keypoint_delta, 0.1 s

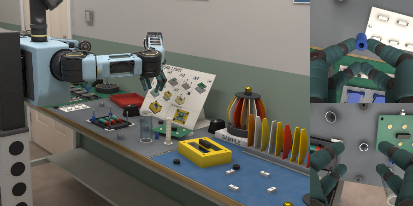R 0 416 1807, 0 100 0, 81 0 -58, 43, tips 18 -30 131, 19 30 131, -19 30 131, -19 -30 131. L -367 496 2160, 0 100 0, -60 0 -80, 9, tips 18 12 131, 19 -12 131, -19 -6 128, -19 5 128. Base. Camera 604, 1 26 97, 100 -2 0

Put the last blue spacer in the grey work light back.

R500500501496500502503500497t500499500i500500500m500500500r500500500 L500501501505499507494499493t500486494i500525486m500516491r500483491 B487451501
